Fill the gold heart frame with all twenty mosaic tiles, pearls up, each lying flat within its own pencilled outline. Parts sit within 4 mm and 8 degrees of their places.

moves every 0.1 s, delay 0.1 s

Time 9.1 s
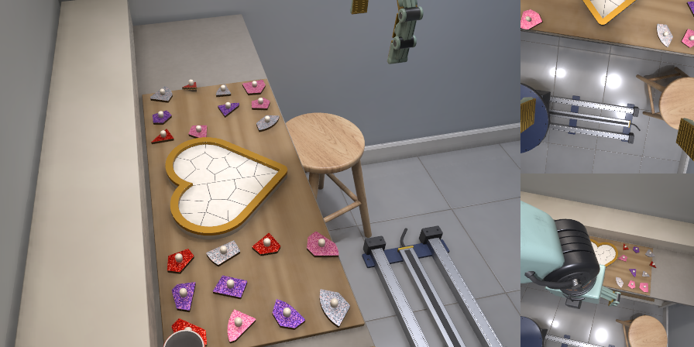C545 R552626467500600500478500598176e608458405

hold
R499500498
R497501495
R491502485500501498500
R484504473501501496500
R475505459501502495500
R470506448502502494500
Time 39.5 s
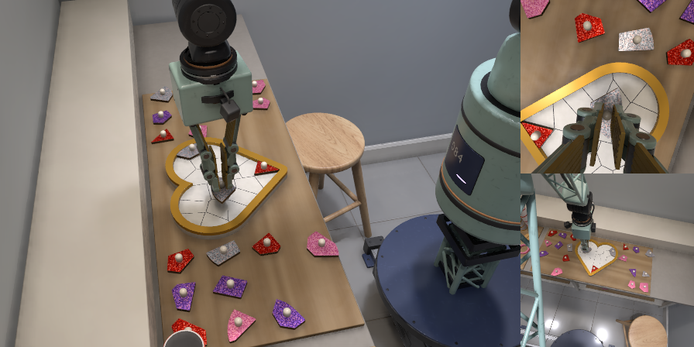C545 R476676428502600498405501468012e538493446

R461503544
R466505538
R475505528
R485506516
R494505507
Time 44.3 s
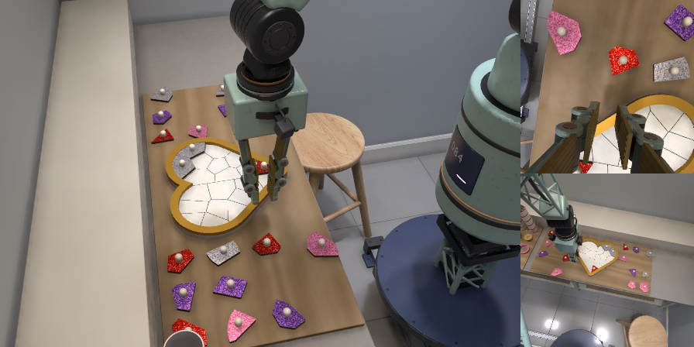C545 R501678417498600501404499474024e548488437

R550502464
R546505468499501498500
R536510474
R524514483
R512518491
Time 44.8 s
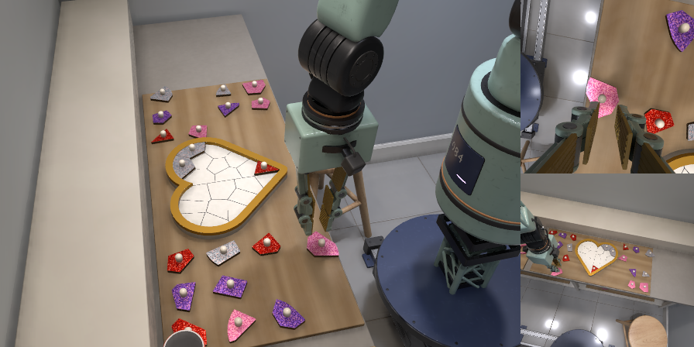C545 R524681400498600501403498474024e560485423

R505519497
R501515499
R499512500
R500507500
hold
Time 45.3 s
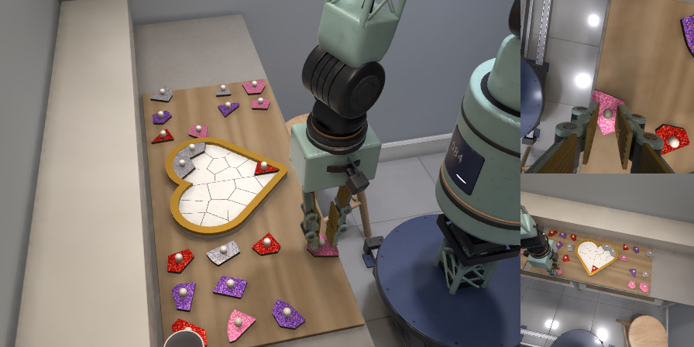C545 R525688399500600501403500475024e554490417

R500500500499500500500
hold
hold
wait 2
R500500500500500500476
hold
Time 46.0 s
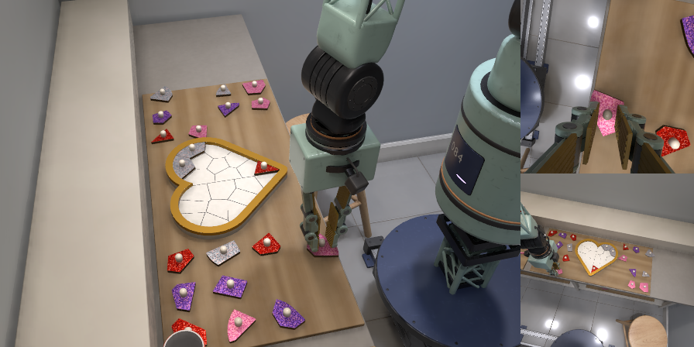C545 R525689399500600500403500474024e554491417

hold
hold
hold
hold
R500499500
R500492500
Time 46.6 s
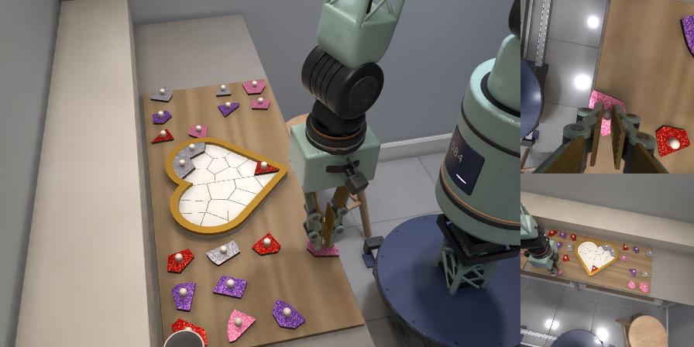C545 R525689399500600500403500474011e554491417

R500483500
R499476501500501500500
R496475503500504500500
R487479510500514499500
R476485518500525499500
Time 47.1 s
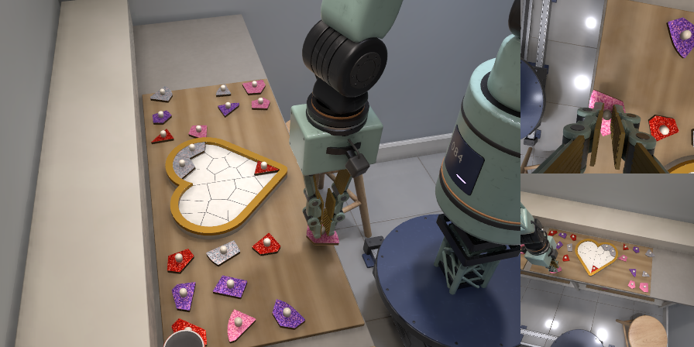C545 R524679400499600499402499479011e560485422

R463494526500538499500
R454498532501547500500
R450501536501551500500
R450500538502553501500
R450501538502553502500
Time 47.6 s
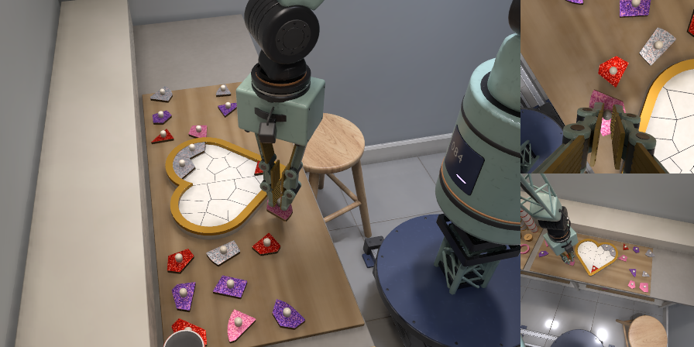C545 R504676415502600498414503551011e553485435

R450501537503552502500
R451501536502550502500
R451502535502550502500
R453503534502549502500
R457503531502544502500
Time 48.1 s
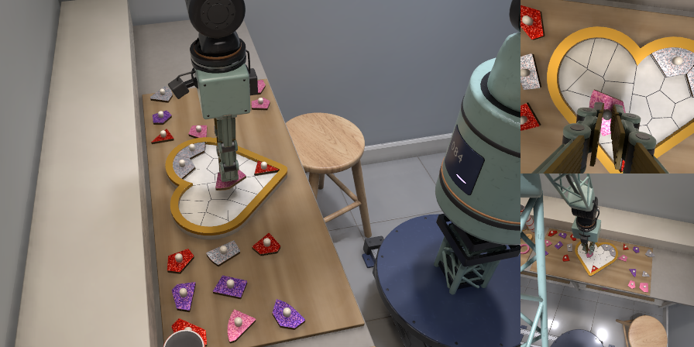C545 R479676434501600498489502599011e540491448

R464505526502537502500
R476505517502525502500
R488506509502513502500
R496504503
R499503501
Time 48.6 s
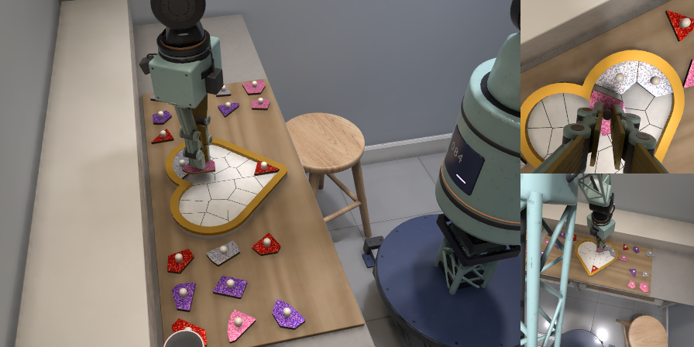C545 R466679444501600500537500593011e532497455

R500501499500500501500
hold
hold
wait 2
R500501500
R500506500
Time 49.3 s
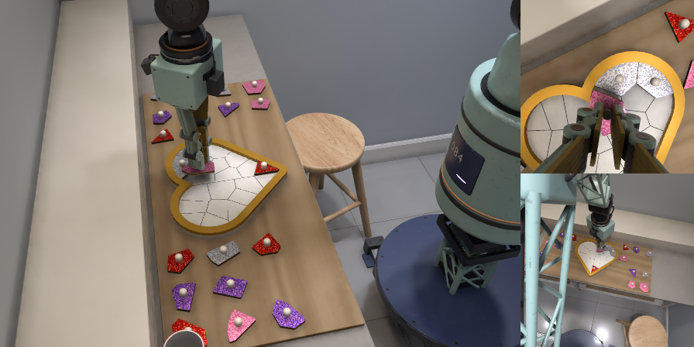C545 R466679444499600500537500593011e532497455

R501511500
R501513500
R500512500
R499509500
R499506499
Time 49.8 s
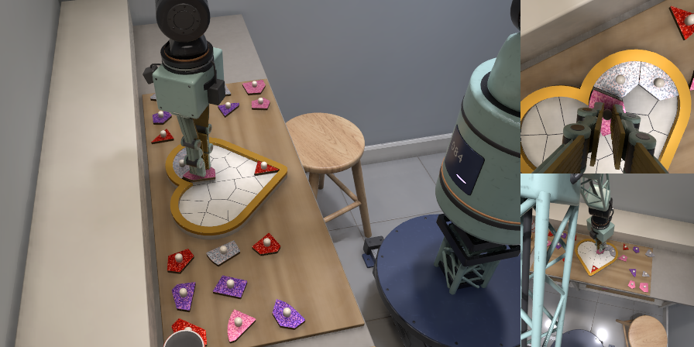C545 R466684444500600500537500593011e529500454

R499503499
hold
R500501500
hold
hold
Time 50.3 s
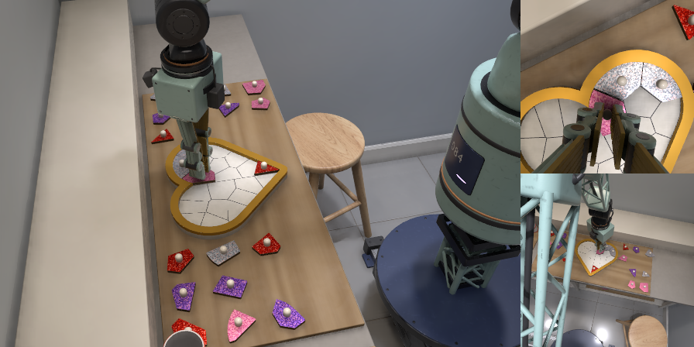C545 R466686443499600500537500593011e528501454

R500500500500500500512
hold
hold
hold
hold
hold
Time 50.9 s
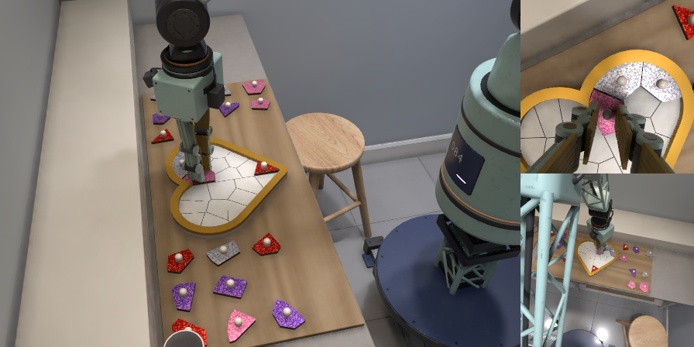C545 R466686443499600500537500593024e528501454

R500497500
R500493500
R500488499
R501485498
R505485491
R511489481
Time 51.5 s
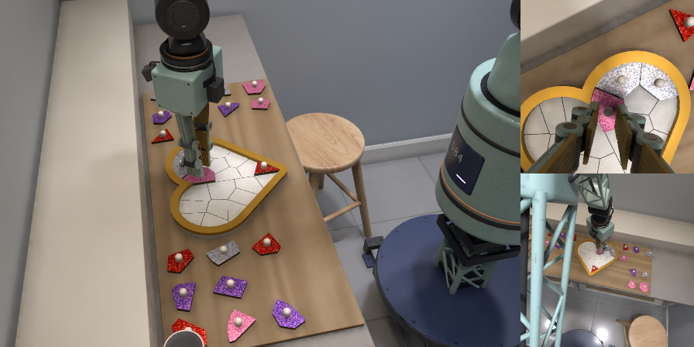C545 R466681443499600500537500593024e531498454

R518494467
R524497454500501499500
R529499445
R532500441500501499500
R533500441
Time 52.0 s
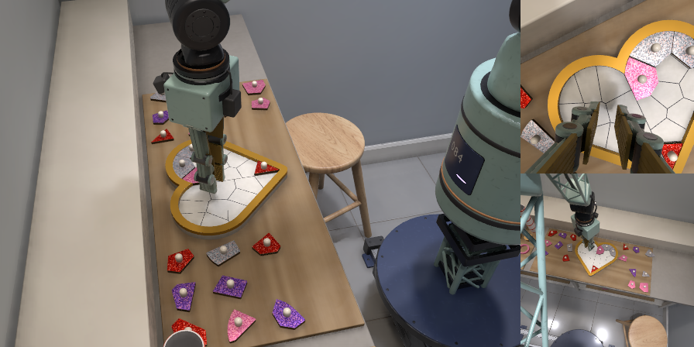C545 R475678425499600500538500593024e538494443

R532500440499501499500
R533500440
R533500440498501499500
R533500440498501499500
R533500439
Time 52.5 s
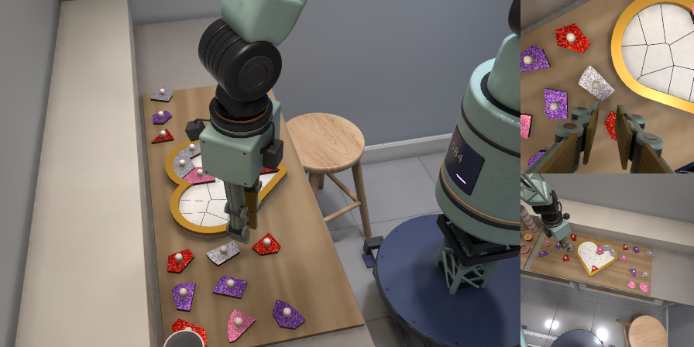C545 R492678394499600502539499592024e547493422

R531502442
R528505449498501499500
R522510460
R515514472
R507517485
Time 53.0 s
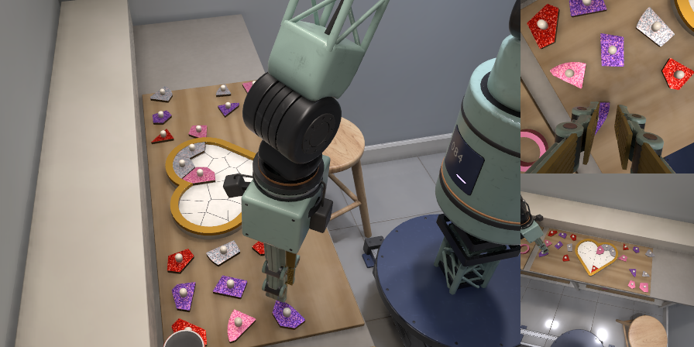C545 R506680367498600502541499591024e556495405

R502518495
R500516499498500499500
R500513500
R500507500
hold
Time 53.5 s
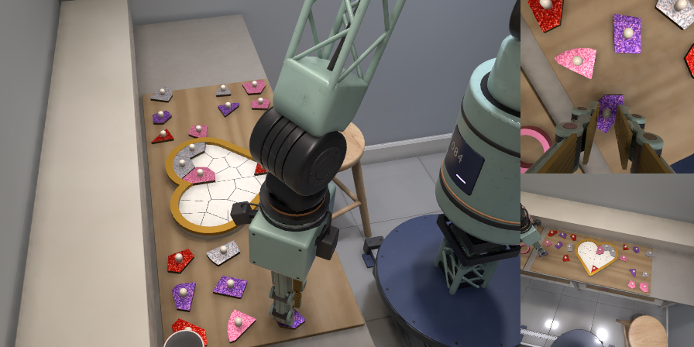C545 R508688363500600501541499591024e553501400

hold
hold
R500500500500500500476
hold
hold
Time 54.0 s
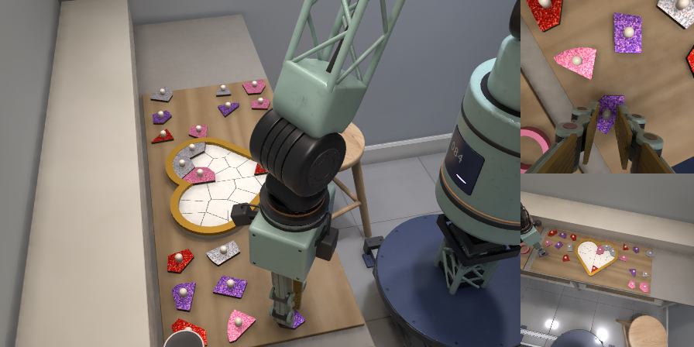C545 R508689363500600500541500591024e552501400

hold
hold
hold
R500496500
R500488500
R500479501
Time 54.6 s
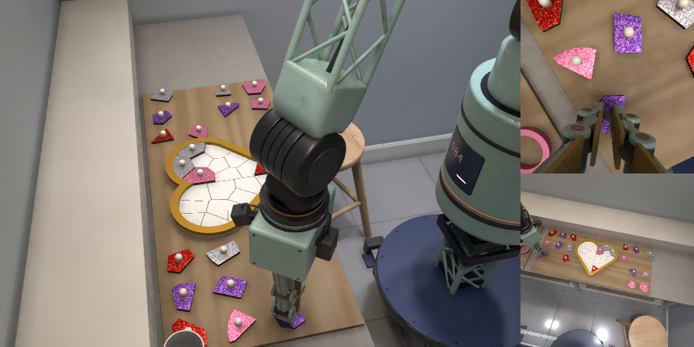C545 R508688363500600500541500591011e553501400

R499474502
R496476510500499499500
R492482522500498499500
R487490538500497499500
R481495551500496500500
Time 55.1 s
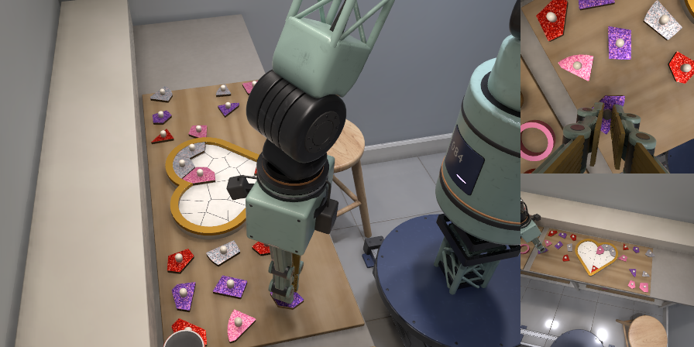C545 R506677367500600500539500592011e557494407

R478498562501495500500
R476501566501494500500
R476501567502494500500
R476500567502494501500
R476500568503494501500
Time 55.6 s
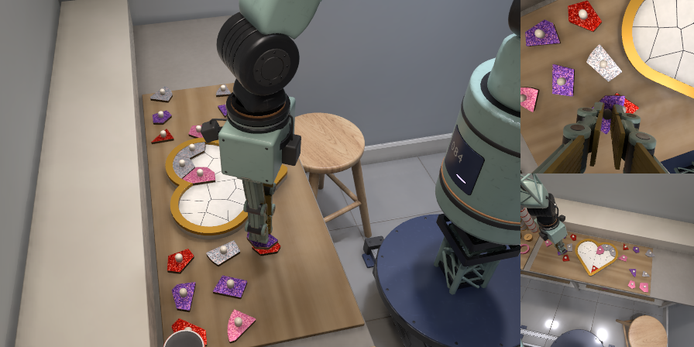C545 R496676397501600497531502595011e549490427

R476500568503494501500
R476500568503494501500
R476500568503494501500
R476501567503494501500
R476502567503495500500
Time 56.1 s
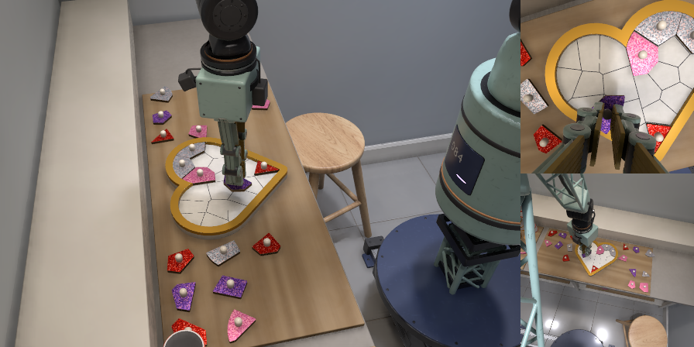C545 R484676432500600498520502598011e542490449

R478503562502495501500
R480504553502495501500
R486505538
R492506522503498501500
R496505510
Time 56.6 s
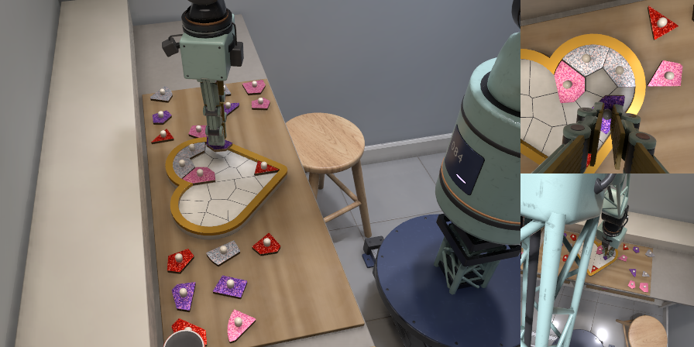C545 R474677461501600497512503599011e536492467

R499504503
hold
R500501499
hold
hold
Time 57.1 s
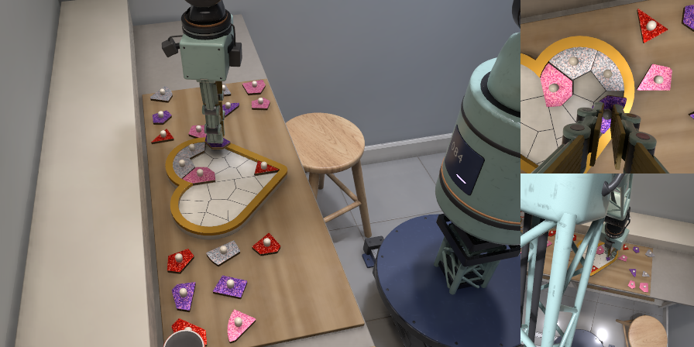C545 R473679464500600500511500599012e535493467

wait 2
R499500500500499500500
R499499500500497500500
R500499500500493500500
R500498500500491500500
R500498500500493500500
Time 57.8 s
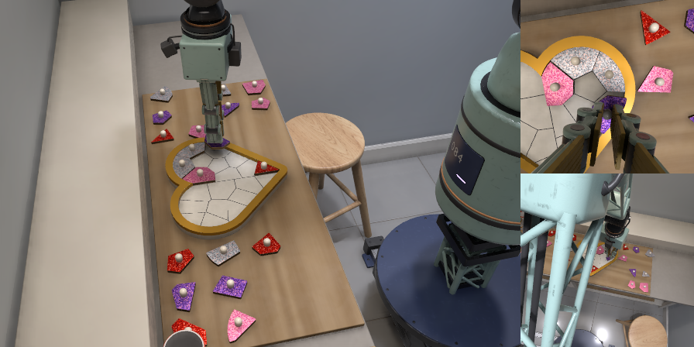C545 R473679464500600500506500600012e535493467

R500499500500495500500
hold
R500500500
hold
hold
R499507500
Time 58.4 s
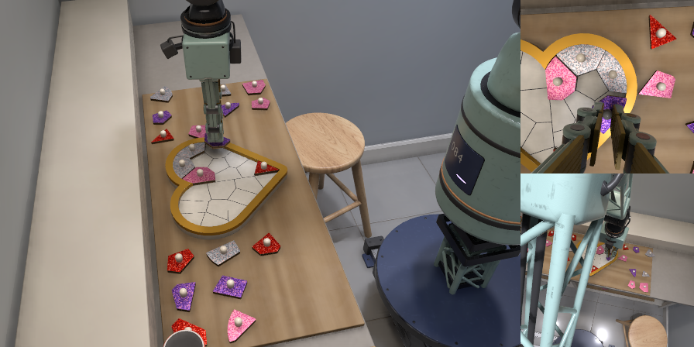C545 R473678464500600500498500600012e535493467

R499514500
R499517500
R501513500
R501508501
R500505502
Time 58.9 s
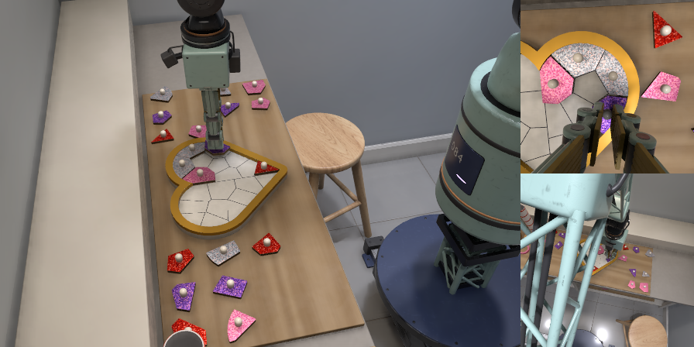C545 R473684464500600500498500600012e531497467

R500503502
hold
R500501500
hold
hold
R500501500500500500512
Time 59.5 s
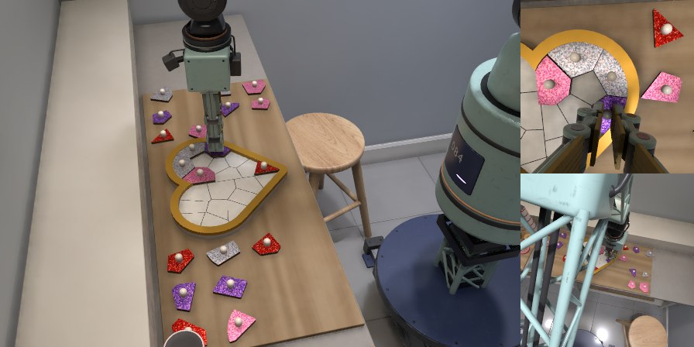C545 R473686464500600500498500600012e530497467

hold
hold
R500500500
hold
hold
R500497500
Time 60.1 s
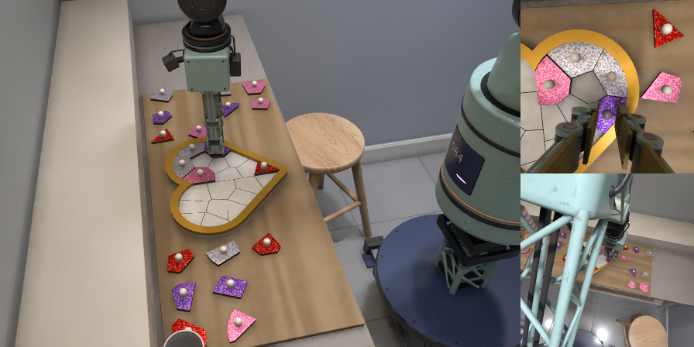C545 R473686464500600500498500600024e530498467

R500492500
R501487501
R501485502
R505486509500501500500
R511489521500504499500
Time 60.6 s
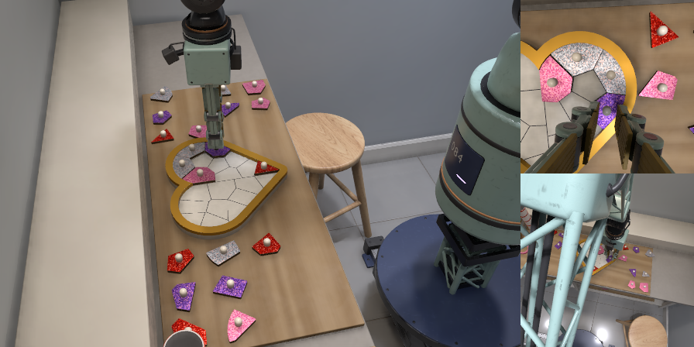C545 R473681465500600500498500600024e533495468

R519493536500507499500
R525497550500509500500
R530500559500510500500
R533500564501511500500
R532501561501511499500
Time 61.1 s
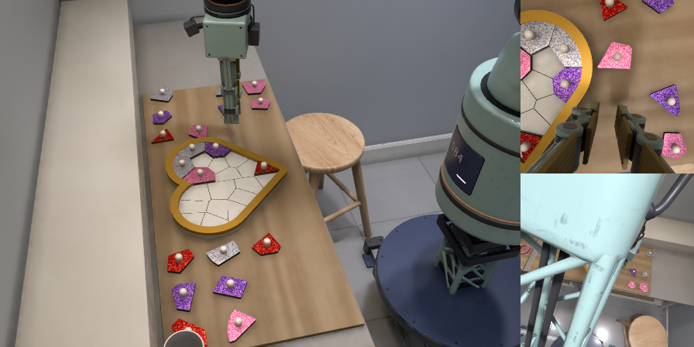C545 R484678484499600499510501600024e540489480

R530504555502510499500
R523510544502508498500
R515514529502505498500
R507518515
R503518505
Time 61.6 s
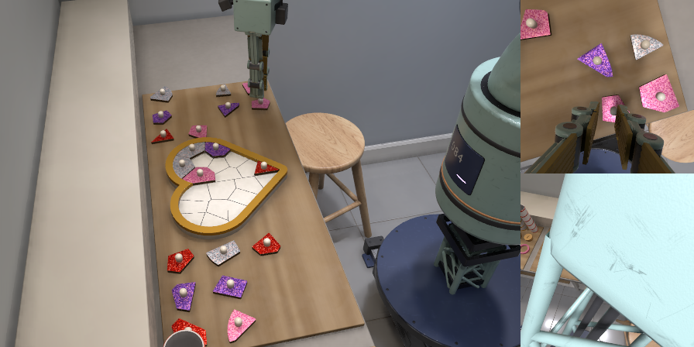C545 R497681509499600498525502597024e544489498

R501516501
R500512500
R500507499
R500503499
hold
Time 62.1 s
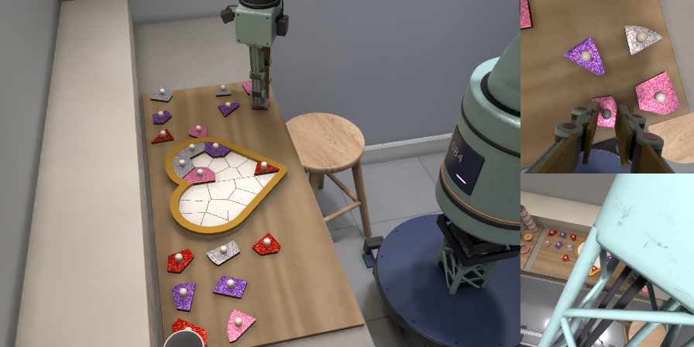C545 R498689510500600499526500597024e538494500

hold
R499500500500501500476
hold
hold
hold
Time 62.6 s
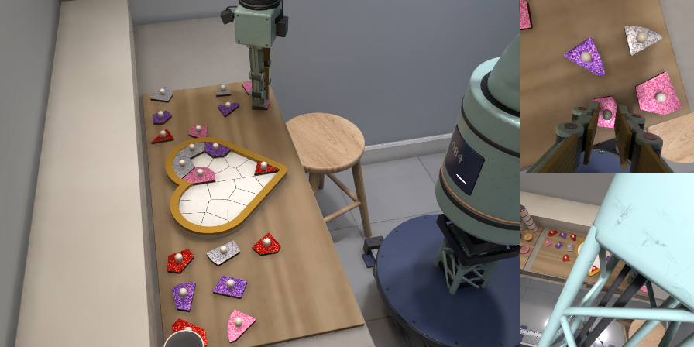C545 R498689510500600500526500596018e538494499

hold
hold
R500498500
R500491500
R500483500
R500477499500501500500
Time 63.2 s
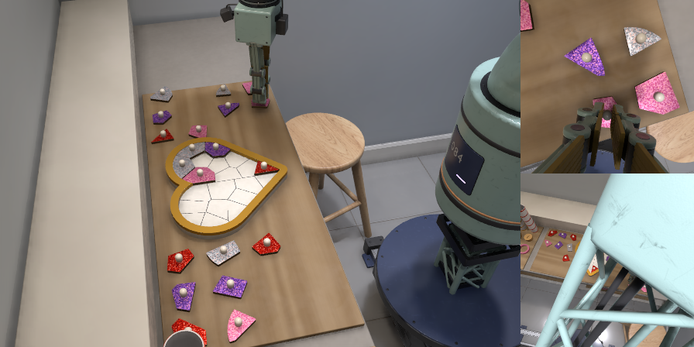C545 R498686510500600500526500596012e539493499

R498476497500503500500
R494479490500512500500
R490485483500522500500
R486493476500530499500
R484498472499534500500
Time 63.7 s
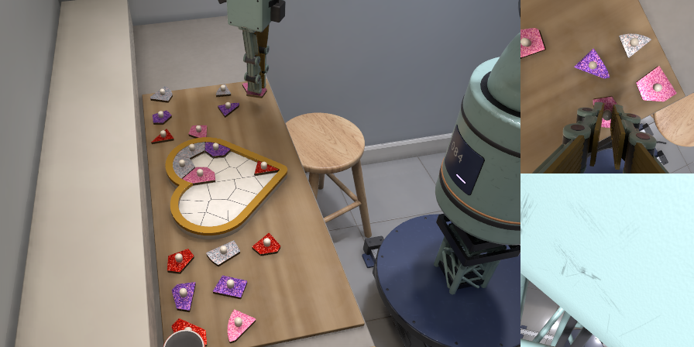C545 R495676505500600501547500588011e546486494

R482501470499536500500
R483500470499537501500
R483500470499537501500
R483500470499536501500
R483500471499536501500
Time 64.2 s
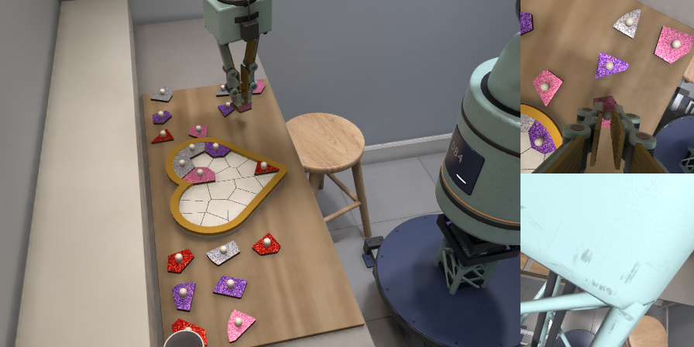C545 R486676490500600501591499542011e542488484

R483500471499536501500
R483501471498537501500
R483501470498537501500
R483500469499537501500
R482500469499537501500
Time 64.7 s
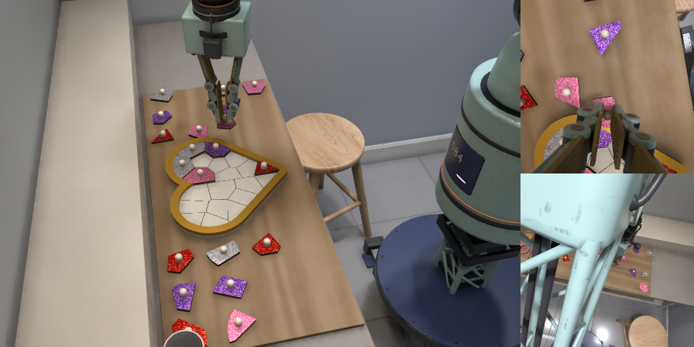C545 R477676475501600501597500477011e538490475

R482501470499537501500
R483502470499537501500
R484503471499536502500
R484504473499533502500
R489505481499524501500
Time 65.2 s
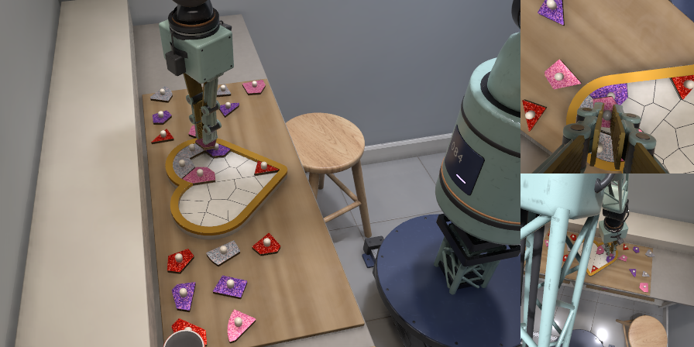C545 R468677460500600501563501422011e534494465

R493505489498514501500
R498504496
R500502499499501501500
hold
hold
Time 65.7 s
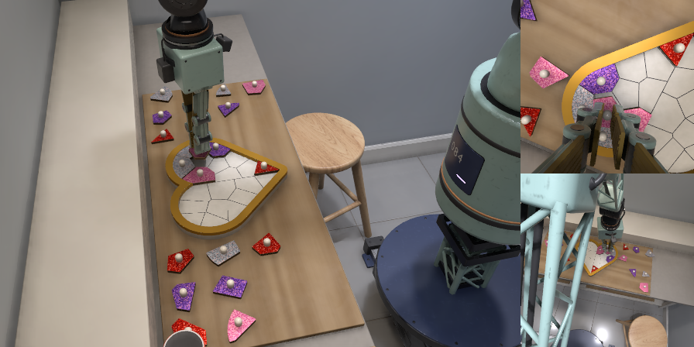C545 R465679456499600500548500412011e532496462

R500505500500501500500
R500509500
R500512500
R500510501
R500509501
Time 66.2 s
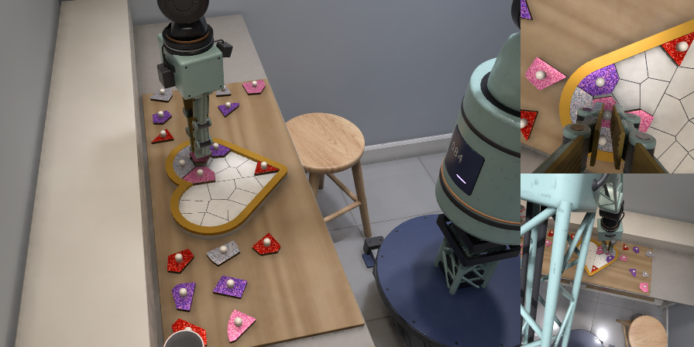C545 R465682456499600500547500412011e530498462

R500507500
R500505500
R500503500
R500502500
R500501500
